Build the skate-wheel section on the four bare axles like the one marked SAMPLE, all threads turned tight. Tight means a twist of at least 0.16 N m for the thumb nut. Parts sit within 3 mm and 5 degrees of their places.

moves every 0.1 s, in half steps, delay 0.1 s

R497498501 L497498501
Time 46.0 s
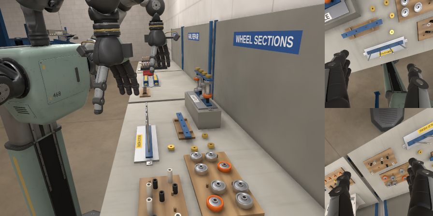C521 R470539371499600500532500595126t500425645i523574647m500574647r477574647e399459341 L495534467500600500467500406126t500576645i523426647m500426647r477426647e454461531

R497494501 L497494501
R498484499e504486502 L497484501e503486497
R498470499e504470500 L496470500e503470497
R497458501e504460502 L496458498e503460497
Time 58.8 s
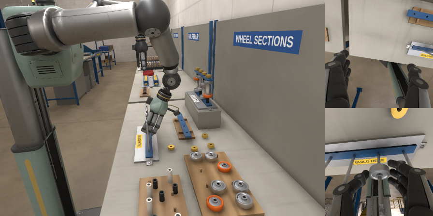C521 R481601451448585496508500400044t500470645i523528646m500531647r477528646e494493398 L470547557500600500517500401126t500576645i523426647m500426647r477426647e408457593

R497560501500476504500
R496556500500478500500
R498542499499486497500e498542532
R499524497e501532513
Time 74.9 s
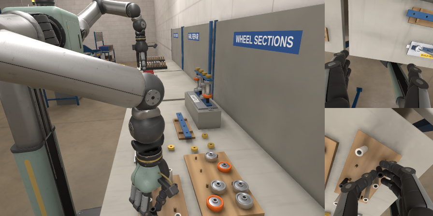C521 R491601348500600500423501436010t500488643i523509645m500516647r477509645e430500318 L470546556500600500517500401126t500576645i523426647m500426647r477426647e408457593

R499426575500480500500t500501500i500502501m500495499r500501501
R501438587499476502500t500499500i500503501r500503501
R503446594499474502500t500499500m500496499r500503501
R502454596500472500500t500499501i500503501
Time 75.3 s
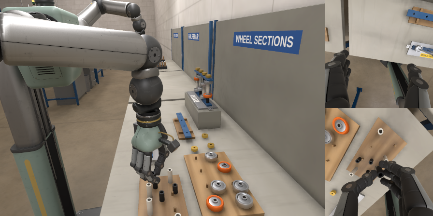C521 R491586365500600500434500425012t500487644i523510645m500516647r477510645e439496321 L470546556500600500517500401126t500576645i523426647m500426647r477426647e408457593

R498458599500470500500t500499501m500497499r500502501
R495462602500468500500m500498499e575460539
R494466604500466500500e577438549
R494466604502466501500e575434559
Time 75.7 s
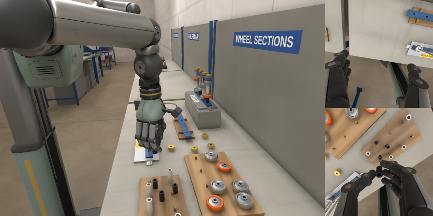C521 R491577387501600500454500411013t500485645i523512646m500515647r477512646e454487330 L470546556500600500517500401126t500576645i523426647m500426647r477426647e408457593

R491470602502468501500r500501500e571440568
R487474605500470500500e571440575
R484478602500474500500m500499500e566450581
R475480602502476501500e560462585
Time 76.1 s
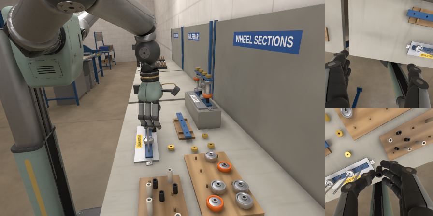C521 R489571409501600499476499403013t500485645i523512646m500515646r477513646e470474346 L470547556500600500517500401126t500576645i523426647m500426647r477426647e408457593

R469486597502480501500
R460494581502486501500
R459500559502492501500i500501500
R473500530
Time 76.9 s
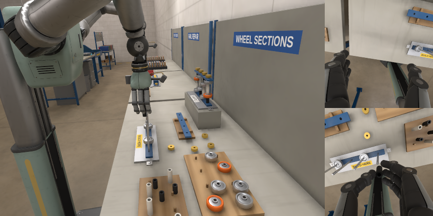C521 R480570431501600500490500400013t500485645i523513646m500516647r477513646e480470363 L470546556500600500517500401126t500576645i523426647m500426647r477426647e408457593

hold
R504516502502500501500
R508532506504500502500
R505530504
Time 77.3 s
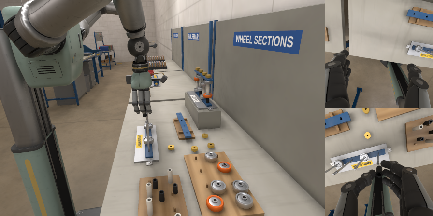C521 R481572432499600501490501401013t500485645i523513646m500516647r477513646e481472363 L470547557500600500517500401126t500576645i523426647m500426647r477426647e408457593

R502518501
R498518499
R496524498500498500500e507510509
R496540498497494501500
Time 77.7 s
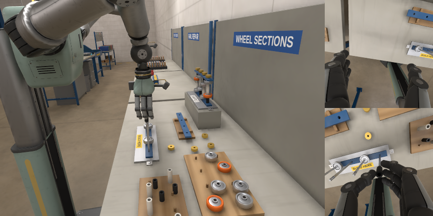C521 R481577432499600502490502401013t500485645i523513646m500516647r477513646e483475364 L470547557500600500517500401126t500576645i523426647m500426647r477426647e408457593

R498552499496492505500
R503550499499492517500
R503544497501492529500
R503538499502492533500
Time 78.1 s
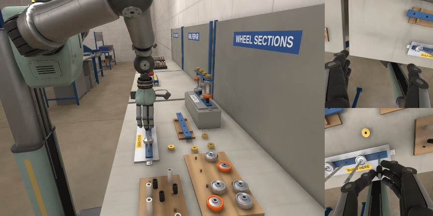C521 R482588432490599500496500400013t500485645i523513646m500516647r477513646e486482367 L470547557500600500517500401126t500576645i523426647m500426647r477426647e408457593

R503536499502492533500
R503534499501492535500
R503534499499492534500
R502532501499492534500
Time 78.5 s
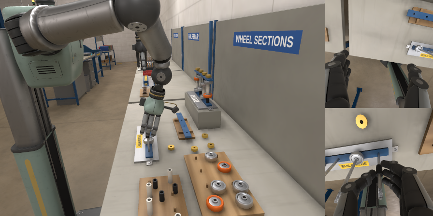C521 R482596432464593499502500400013t500485645i523513646m500516647r477513646e489489374 L470546556500600500517500401126t500576645i523426647m500426647r477426647e408457593

R502532501500490532500
R500542500500484522500
R497552501498480510500
R496550500498482504500e513524557
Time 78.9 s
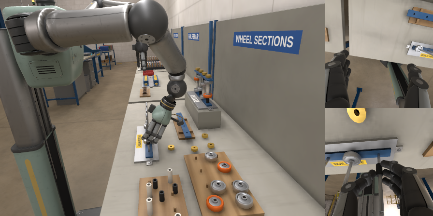C521 R482605432447584494512500401013t500485645i523513646m500516647r477513646e493497386 L470547557500600500517500401126t500576645i523426647m500426647r477426647e408457593

R497540501500486500500
R498522499501492498500
hold
hold
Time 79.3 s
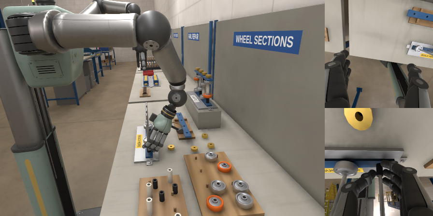C521 R482612432447584489521500402013t500485645i523513646m500516647r477513646e494499392 L470547557500600500517500401126t500576645i523426647m500426647r477426647e408457593

R498498499500500500500
hold
hold
Rt500500499
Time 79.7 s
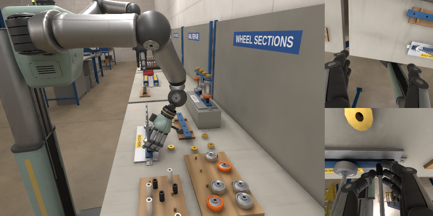C521 R482612433447584488521500402014t500485645i523513646m500516647r477513646e494499392 L470547557500600500517500401126t500576645i523426647m500426647r477426647e408457593

Rt500496500i500504501m500502500r500504501
R499496497t500490500i500510501m500508500r500510501
Rt500486500i500514500m500512499r500514500
R499496497t500488500i500512500m500510500r500512500
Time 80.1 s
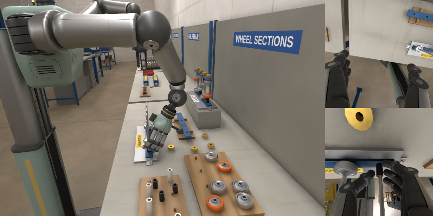C521 R482611433447584489521500402026t500478645i523521647m500522647r477521647e494499392 L470547557500600500517500401126t500576645i523426647m500426647r477426647e408457593

R501490498501500498500
R514468502503500486500m500503500
R532446502504502474500t500498500
R535438482506508470500
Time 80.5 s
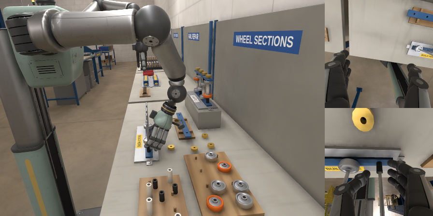C521 R486605433455589490520500402040t500471645i523528647m500528647r477528647e493493387 L470547557500600500517500401126t500576645i523426647m500426647r477426647e408457593

R531444456506522470500
R519464428501552470500
R505486409499580471500
R498498410496594477500
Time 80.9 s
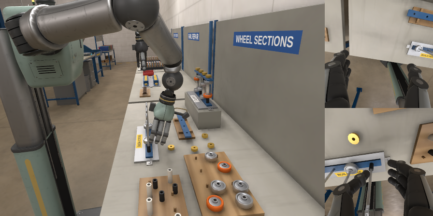C521 R491597420476597504483500401041t500470645i523528647m500528647r477528647e483487360 L470547557500600500517500401126t500576645i523426647m500426647r477426647e408457593

R495502422494598482500e429514395
R493504432493600486500e434514419
R495504439491600490500e437530431
R495504438488600493500e447530446
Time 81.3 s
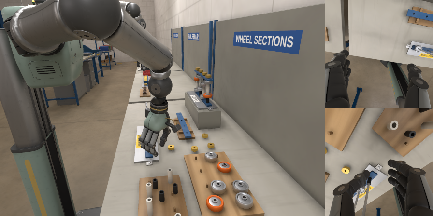C521 R491598405492599510421500439041t500470645i523528647m500528647r477528647e467492339 L470546556500600500517500401126t500576645i523426647m500426647r477426647e408457593

R493506432485598494500
R494510424484598496500
R493514417486592498500
R494516424492568499500
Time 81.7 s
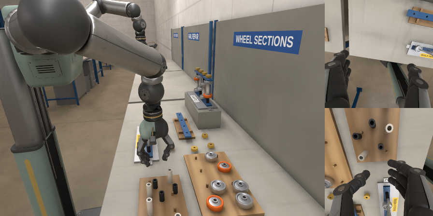C521 R490600388500600502400500508041t500470645i523528647m500528647r477528647e457496331 L470547556500600500517500401126t500576645i523426647m500426647r477426647e408457593

R495516439496544498500
R497510466498520499500
hold
R497498501500500500500
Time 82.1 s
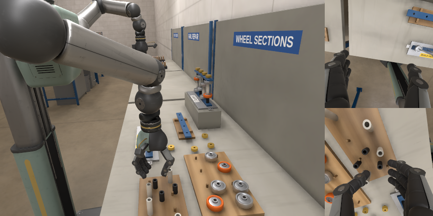C521 R490603380500600500404500528041t500470645i523528647m500528647r477528647e451497327 L470546556500600500517500401126t500576645i523426647m500426647r477426647e408457593

hold
R497502501t500502500i500498500m500498500r500497500
R497520501t500506500i500495500m500495500r500494500
R497540503t500509500i500491500m500491500r500491500
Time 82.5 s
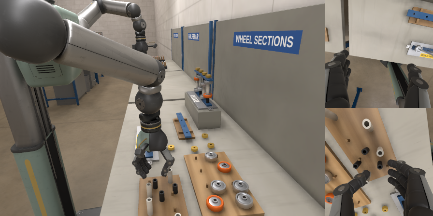C521 R490605380500600500404500528038t500472645i523527647m500527647r477526647e452498327 L470546556500600500517500401126t500576645i523426647m500426647r477426647e408457593

R498542504t500511500i500489500m500489500r500489500
R499532502t500505500i500493500m500490500r500494500
R497518501t500505500i500495500m500495500r500494500
R497508501t500503499r500497499
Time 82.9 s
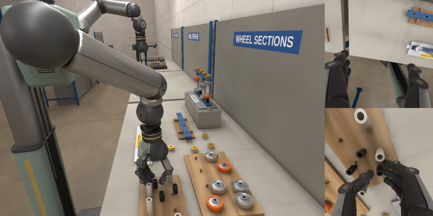C521 R490612380500600500404500528019t500480645i523517647m500516647r477517647e454500329 L470547556500600500517500401126t500576645i523426647m500426647r477426647e408457593

Rt500514495i500493498m500495498r500492497
Rt500503500i500498500m500498500r500498500
Rt500506498i500497499m500496499r500497499
Rt500509496i500495498m500492497r500495498
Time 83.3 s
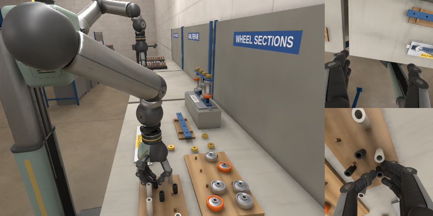C521 R490613380500600500404500527013t500485644i523513646m500515647r477513646e455500329 L470546556500600500517500401126t500576645i523426647m500426647r477426647e408457593

R498494499t500513494i500493497m500490496r500493497
R498488499t500509496i500496499m500491497r500496499
R497476501t500507498i500498500m500490497r500498500
R498462506500498500500t500504499r500500501
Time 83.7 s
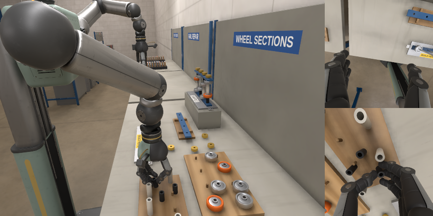C521 R490610380500600500404500527010t500489642i523508644m500517647r477507644e454500328 L470546556500600500517500401126t500576645i523426647m500426647r477426647e408457593

R499442528500490500500t500503500i500500501m500491498
R501426556500480500500t500501500i500501501m500492498r500501501
R505426578500468500500t500500501i500502501m500493498r500502501
R502432590499458502500t500499500i500503501m500494498r500503501e567464553
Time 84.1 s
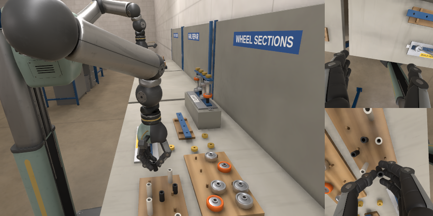C521 R491596391501600501401501513011t500487644i523509645m500516647r477508645e458495332 L470546556500600500517500401126t500576645i523426647m500426647r477426647e408457593

R501438593499448502500t500499500i500503501m500495498r500503501e570458561
R500440595500440500500t500499500i500503501e566458566
R497444598500434500500m500497499r500502501e564450576
R494448599500428500500e560432590
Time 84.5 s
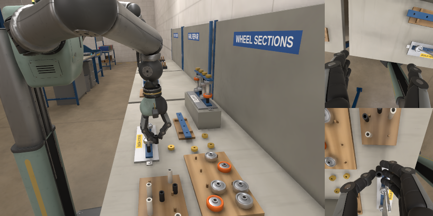C521 R491583412500600500405500469012t500484645i523512646m500514647r477511646e473485346 L470547556500600500517500401126t500576645i523426647m500426647r477426647e408457593

R491450600500424500500e553436593
R489454601500424500500i500501500m500498499r500501500e546450594
R485458604500426500500
R484462602500432500500m500498500
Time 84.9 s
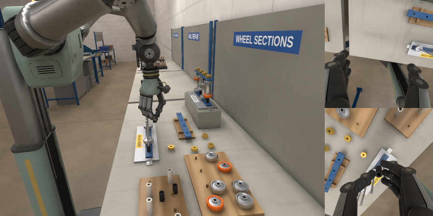C521 R489573434500600500437500422013t500484645i523513646m500514647r477512646e483473367 L470547557500600500517500401126t500576645i523426647m500426647r477426647e408457593

R480468602500438500500
R473476603500444500500t500500501
R466486598502452501500m500498499
R464494589502462501500e510488593
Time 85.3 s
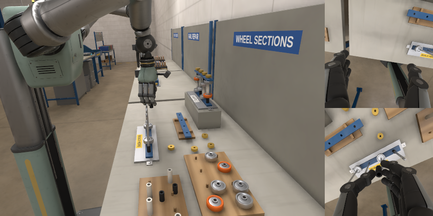C521 R484568457500600500476500403013t500484645i523513646m500514647r477512646e488468389 L470547557500600500517500401126t500576645i523426647m500426647r477426647e408457593

R464502572500472500500t500501499e507492578
R468508552500484500500
R480506527502492501500m500499500
R493502506
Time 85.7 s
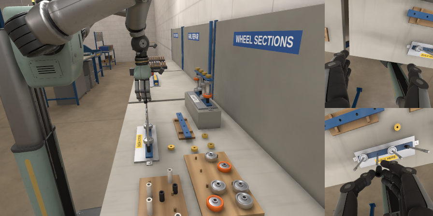C521 R477569470500600499490499400013t500484645i523513646m500514647r477512646e489468403 L470547557500600500517500401126t500576645i523426647m500426647r477426647e408457593

hold
hold
hold
hold
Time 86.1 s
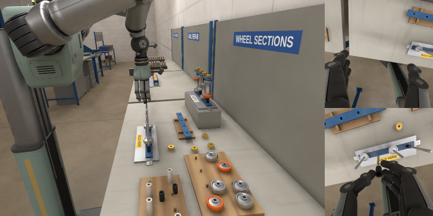C521 R477570469500600500490500400013t500484645i523513646m500515647r477512646e489468402 L470547556500600500517500401126t500576645i523426647m500426647r477426647e408457593

R499516502497500497500
R503532503495500496500
R502528501
R501520498
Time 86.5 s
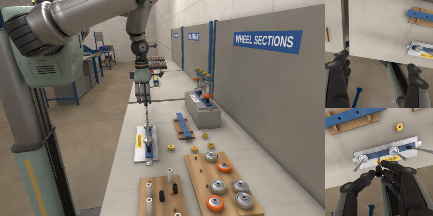C521 R478574470501600498490498400013t500484645i523513646m500515647r477512646e490471406 L470547557500600500517500401126t500576645i523426647m500426647r477426647e408457593

R498520495
R498524495
R499538497503496503500
R499552497504492510500
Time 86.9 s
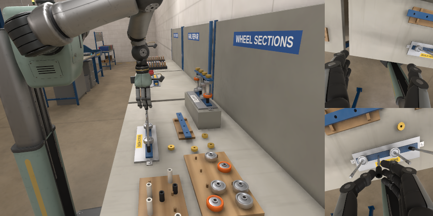C521 R478581470500600498492499400013t500484645i523513646m500515647r477512646e492475407 L470546557500600500517500401126t500576645i523426647m500426647r477426647e408457593

R503552497504490521500
R505544498505490530500
R503536497503492534500
R503534499501492535500
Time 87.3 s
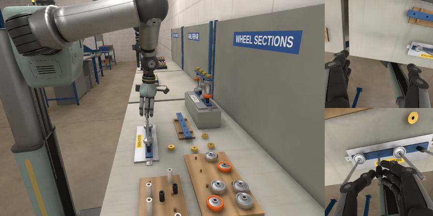C521 R479591470480598500499500400013t500484645i523513646m500515647r477512646e494485404 L470547557500600500517500401126t500576645i523426647m500426647r477426647e408457593

R502532501499492534500
R501534498499492534500
R501532498499492534500
R503532499500492532500
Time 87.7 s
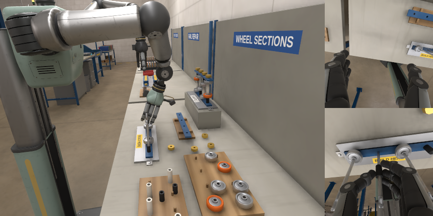C521 R479598470455589497505500400013t500484645i523513646m500515647r477512646e494494409 L470547557500600500517500401126t500576645i523426647m500426647r477426647e407457593

R500542500500486522500
R498552499498480510500
R498550499499480502500
R498540499500484500500
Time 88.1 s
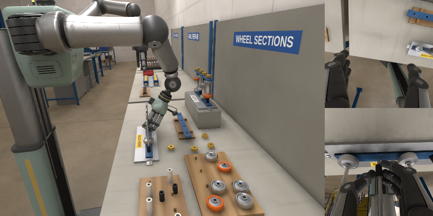C521 R479609470446584490518500402013t500484645i523513646m500515647r477512646e492501421 L470547557500600500517500401126t500576645i523426647m500426647r477426647e408457593

R498522499
R499508497501498498500
R499500497
hold
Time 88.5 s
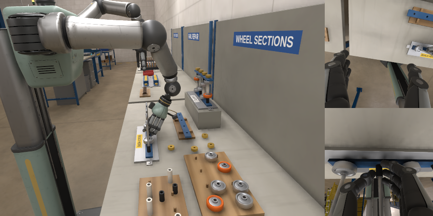C521 R479612470447584488521500402013t500484645i523513646m500515647r477512646e492503424 L470547557500600500517500401126t500576645i523426647m500426647r477426647e408457593

hold
Rm500499500
R496496498t500499500m500501500
Ri500501500r500501500
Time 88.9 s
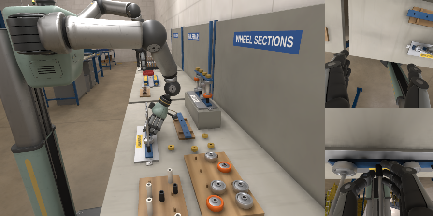C521 R479612470447584488521500402014t500484645i523513646m500515648r477512646e492502424 L470547557500600500517500401126t500576645i523426647m500426647r477426647e408457593

Rt500498500i500502500m500501500r500502500
R499496497t500498500m500501500
R501490498501500498500t500496500i500504500m500503500r500504500
R513474501502500490500t500493500i500508500m500507499r500508500
